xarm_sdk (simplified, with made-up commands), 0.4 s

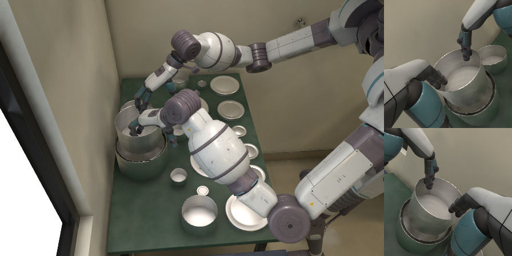R 777 2 241, 0 4 -100, 89 45 2, 119, tips 21 -14 152, 30 130 154, 6 130 155. L 762 170 241, 0 -4 -100, -95 30 -2, 119, tips 21 14 152, 30 -130 154, 6 -130 155. Base. Camera 563 962 1141, 6 -69 -72, -100 -10 0
right.set_servo_cartesian([776.7, 1.6, 241.4, 178.8, -2.0, 116.9])
right.set_gripper_position(850)
right.move_thumb(21.3, -13.8, 151.9)
right.move_index(29.9, 129.6, 153.6)
right.move_middle(5.5, 130.5, 154.7)
left.set_servo_cartesian([762.4, 170.4, 241.0, -179.0, -2.4, -107.3])
left.set_gripper_position(850)
left.move_thumb(21.4, 13.7, 151.9)
left.move_index(29.9, -129.6, 153.6)
left.move_middle(5.6, -130.4, 154.5)
base.move(0.0, 0.0, 0.0)

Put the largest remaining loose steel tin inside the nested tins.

right.set_servo_cartesian([776.5, 3.0, 241.5, 178.8, -2.0, 116.9])
right.move_thumb(21.2, -13.5, 151.9)
right.move_index(30.0, 129.5, 153.6)
right.move_middle(-1.1, 123.4, 155.5)
left.set_servo_cartesian([762.2, 171.8, 241.1, -179.0, -2.4, -107.3])
left.move_thumb(21.3, 13.5, 151.9)
left.move_middle(0.0, -124.2, 155.0)
base.move(-0.2, 0.9, 0.0)
